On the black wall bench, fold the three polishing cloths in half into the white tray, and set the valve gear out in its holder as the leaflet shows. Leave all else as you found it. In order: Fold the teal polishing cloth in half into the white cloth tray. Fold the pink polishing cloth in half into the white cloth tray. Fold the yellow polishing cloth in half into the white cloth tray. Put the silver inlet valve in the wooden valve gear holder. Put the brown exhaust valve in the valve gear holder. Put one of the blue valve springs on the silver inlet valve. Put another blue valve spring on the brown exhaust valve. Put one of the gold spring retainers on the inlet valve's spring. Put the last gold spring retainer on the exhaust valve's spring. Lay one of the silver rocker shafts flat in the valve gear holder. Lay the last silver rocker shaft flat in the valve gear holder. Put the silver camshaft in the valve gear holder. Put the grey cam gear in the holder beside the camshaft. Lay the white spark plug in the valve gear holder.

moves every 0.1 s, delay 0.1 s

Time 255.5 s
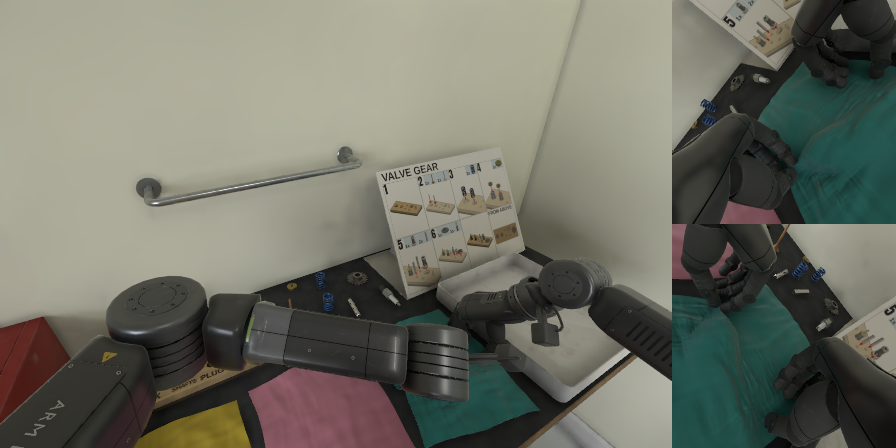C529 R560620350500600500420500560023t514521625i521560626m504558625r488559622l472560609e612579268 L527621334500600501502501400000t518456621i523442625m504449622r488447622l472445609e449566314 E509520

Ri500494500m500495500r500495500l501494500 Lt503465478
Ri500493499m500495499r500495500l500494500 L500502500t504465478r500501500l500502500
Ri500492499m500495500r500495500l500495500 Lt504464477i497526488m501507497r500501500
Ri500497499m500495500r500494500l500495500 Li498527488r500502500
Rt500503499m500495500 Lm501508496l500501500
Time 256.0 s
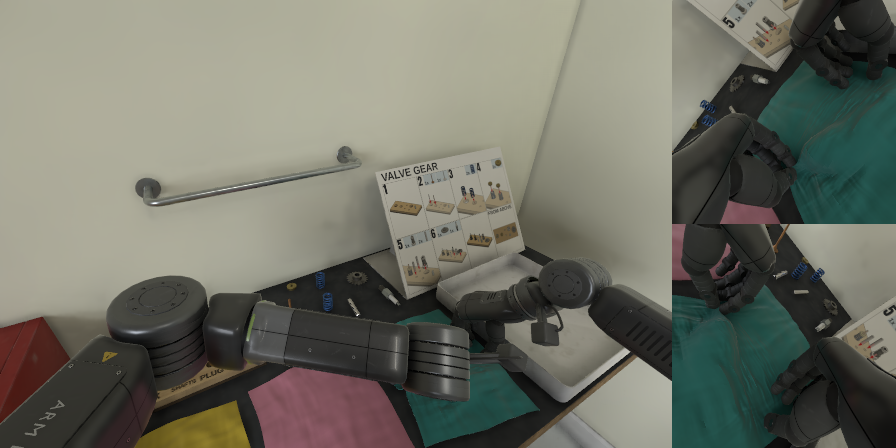C529 R559620350500600501420499560017t515521625i521555627m504550625r488551622l472551610e612579268 L528620334500600501501501400000t518456622i522442625m504450623r488449622l472448609e449565314 E509520

Rt501523495i499488495m500497498 Lt504463476i497527487m500508496
Rt504539487i498482492m501493496 Li498528487
Rt507552475i497477487m501490493 Ll501501500
Rt506543477m501491495 Lr500501500
Rm501491496 L499502499t504462476i498528486m501507496
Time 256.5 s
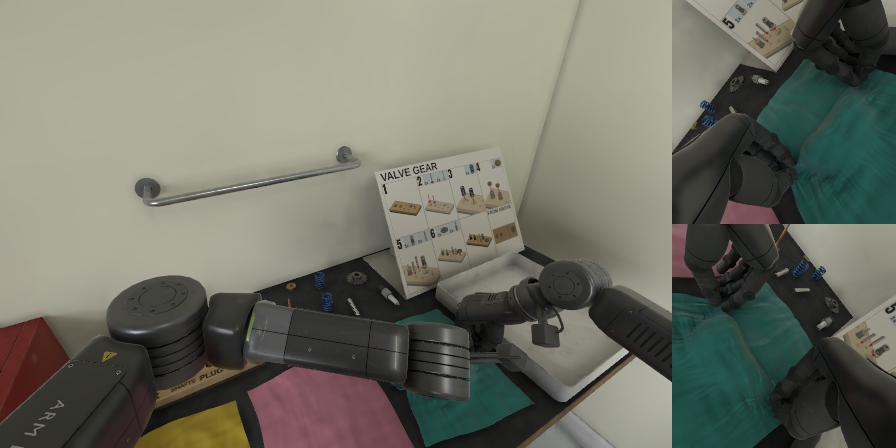C529 R560621350500600500420500560000t514538622i521544623m505544622r488547622l472549609e612579268 L528620334500600501501501400000t518456622i521443626m504451622r488451622l472449609e449565314 E509520

Rt507538478i497479487m501490495 Ll500501500
R499502500t508538478
R499502500 Lm501506497
L498503500
Rt508537477
R499503500 Li498529486
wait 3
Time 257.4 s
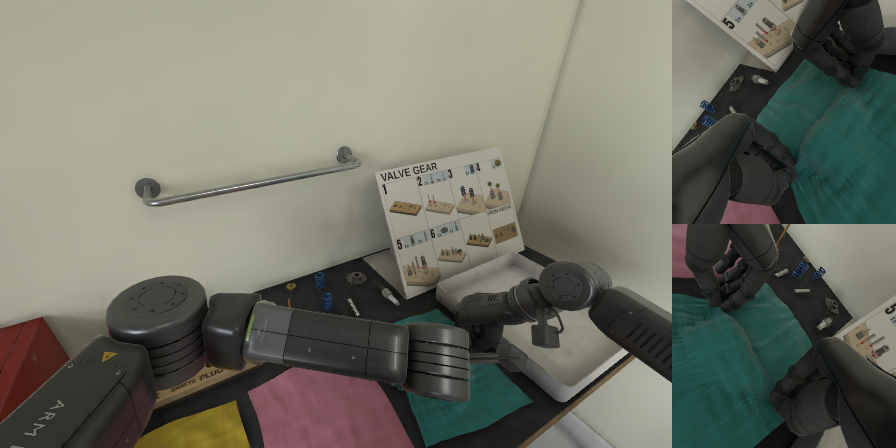C529 R560621350500600501420499560000t513541622i521545624m504544623r488547622l472549609e612579268 L528620334500600501501501400000t517455622i521442626m504453622r488451622l472450609e449565314 E509520

R499502500 L499502500
R499500500 L499500500
R499497500 L499498500
R499494500 L499495500
R498491499 L499493499
R498490498 L499491499
R499492498
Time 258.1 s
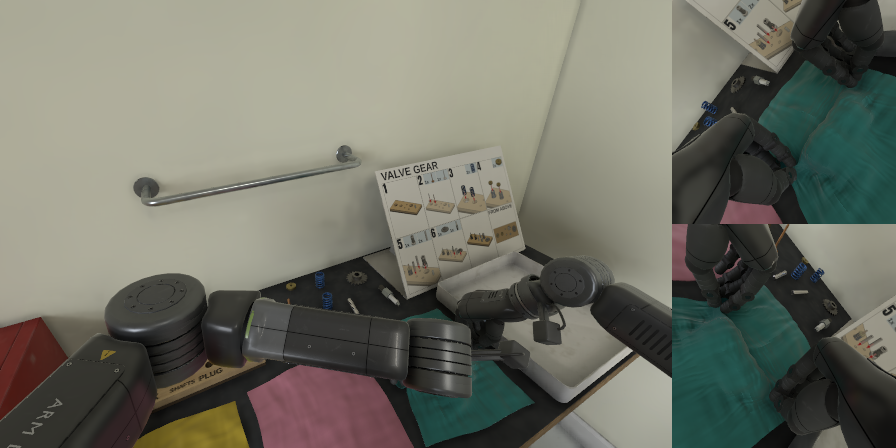C529 R559619349500600500420499560000t513542622i521546624m504544624r488547622l472549609e612578267 L527619333500600501501501400000t517455622i521442626m504454622r488451622l472450609e448565313 E509520

Rt508536478
L499499499499500500500
hold
Rt508535478i497480488m501494494r500504500l500502500
Rt505527484i499486492m501497496l500504500
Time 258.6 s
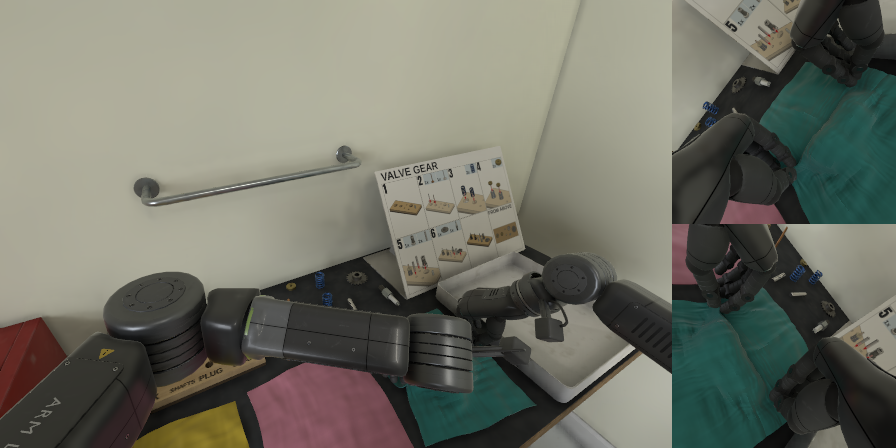C529 R559618349500600500420499560000t513543622i521546624m504545624r488547622l472549609e612578267 L527618333500600500501500400000t517455622i521442626m504454622r488451622l472450609e448564313 E509520

Rt504520489i498489494m500498498
Rt503515492i500491496m498498499l500503500
Rt501501497i501504500m498509502r499510501l497510502
Rt499476503i500524504m498525504r499526501l499520503
Rt499461504i500538503m498536503r500528500l501530500
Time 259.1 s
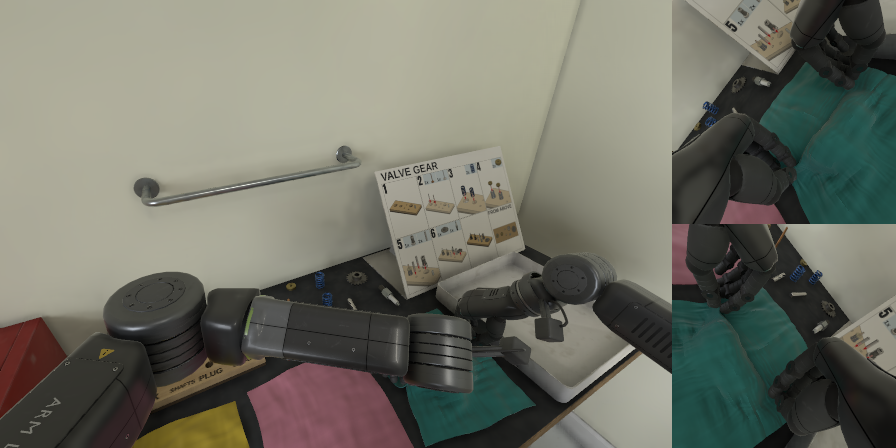C529 R559618349500600500420499560000t514544619i523551625m503553625r487557623l471558611e612578267 L527618333500600500501500400000t517455622i521442626m504454622r488451622l472450609e448564313 E509520

Rt500465503i501531501m500528500r501525499l502525498
Ri498518498m502516498
Ri498506498r500506499l501507498
Rt500498500
Rt501500501
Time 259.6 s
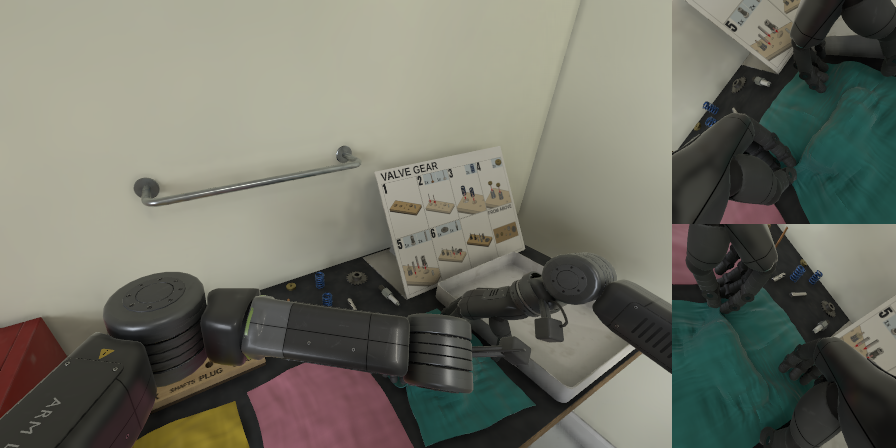C529 R559618349500600500420499560066t514506623i522587626m503587626r488586622l472588609e612578267 L527618333500600500501500400000t517455622i521442626m504454622r488451622l472450609e448564313 E509520

Ri499500500
hold
Rt500501500i499499499m500499499
Rt500501500
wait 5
R499500499
R499501498
R499503498
